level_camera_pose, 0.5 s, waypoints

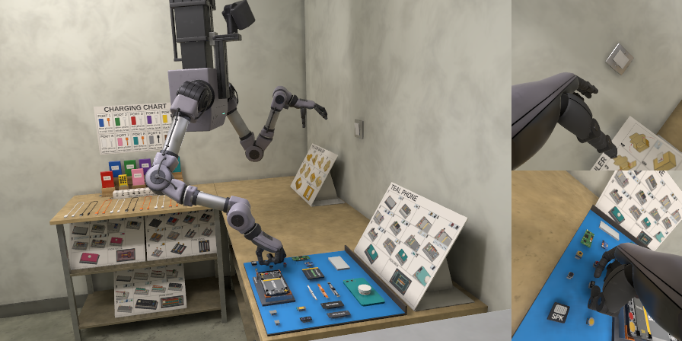R 26 644 1315, 0 100 0, 100 0 1, 6, tips 16 31 108, 22 62 109, 5 43 75, -11 40 66, -27 37 60. L 288 221 2048, 38 91 18, -92 35 18, 96, tips 15 12 123, 26 -105 124, 5 -106 125, -16 -106 122, -40 -102 103. Base. Camera 665, -1 22 98, 100 5 0
R506661579500600500600500501006t500500500i500500500m500500500r500500500l500500500 L572555762538591518408535518096t500500500i500500500m500500500r500500500l500500500 B500500500

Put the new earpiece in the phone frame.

R506663579500600500600500501005t500502500i500499500
